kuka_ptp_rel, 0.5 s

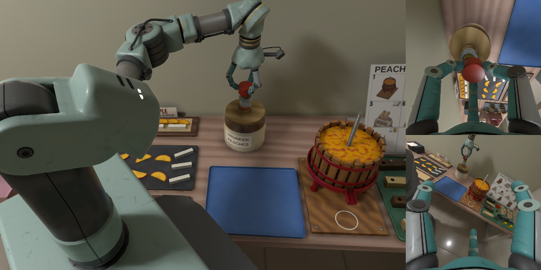R joints 6 63 45 125 -84 97 -132, 342 -318 1214, 47 82 -33, 84 -52 -11, 142, tips 0 -82 147, 71 41 147, -71 41 147. L joints 98 42 -93 68 -129 117 -114, 598 365 1035, 2 8 -100, -17 -98 -8, 38, tips 0 27 145, 23 -13 145, -24 -14 145. Torso joints 383. Base. Camera 38 -217 1606, 39 60 -70, 79 -60 -7

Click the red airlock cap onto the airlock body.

L: PTP_REL {A1 -0.61, A2 -0.71, A3 0.12, A4 -2.05, A5 -0.01, A6 -0.65, A7 -0.96}
L: GRIP(23.4)
